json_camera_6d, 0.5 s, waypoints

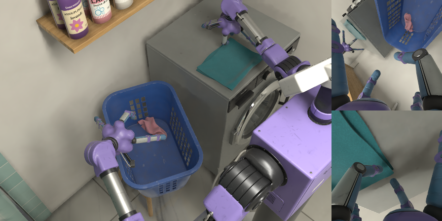R 326 -374 1877, 13 37 92, 47 -84 27, 36, tips 0 -28 179, 146 0 158, 0 27 178, -146 0 158. L -141 65 1472, 30 -30 90, -15 92 36, 59, tips 0 39 179, 144 0 160, 0 -39 179, -144 0 160. Camera 2226, -5 -58 -81
{"right": {"position": [0.326, -0.374, 1.877], "rotation": [-0.876, -0.395, 0.278, 0.466, -0.841, 0.274], "gripper": 0.036, "thumb": [0.000, -0.028, 0.179], "index": [0.146, 0.000, 0.158], "middle": [0.000, 0.027, 0.178], "ring": [-0.146, 0.000, 0.158]}, "left": {"position": [-0.141, 0.065, 1.472], "rotation": [0.943, 0.239, -0.230, -0.146, 0.922, 0.358], "gripper": 0.059, "thumb": [0.000, 0.039, 0.179], "index": [0.144, 0.000, 0.160], "middle": [0.000, -0.039, 0.179], "ring": [-0.144, 0.000, 0.160]}}

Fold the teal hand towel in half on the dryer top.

{"right": {"position": [0.318, -0.364, 1.837], "rotation": [-0.963, -0.222, 0.150, 0.260, -0.913, 0.314], "gripper": 0.040, "thumb": [0.000, -0.029, 0.179], "index": [0.146, 0.000, 0.157], "middle": [0.000, 0.030, 0.178], "ring": [-0.147, 0.000, 0.157]}, "left": {"position": [-0.141, 0.065, 1.472], "rotation": [0.943, 0.239, -0.230, -0.147, 0.922, 0.358], "gripper": 0.059, "thumb": [0.000, 0.040, 0.179], "index": [0.146, 0.000, 0.157], "middle": [0.000, -0.040, 0.179], "ring": [-0.146, 0.000, 0.157]}}
